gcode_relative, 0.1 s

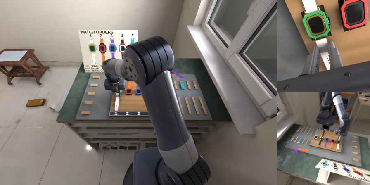R 472 287 915, -1 0 -100, 0 -100 0, 19. Base. Head 0 52. Camera 16 155 1522, 62 0 -79, 0 -100 0

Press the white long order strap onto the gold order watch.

G91 G1 X0.0 Y0.0 Z0.0 A0.0 B0.0 C0.0 S10.9
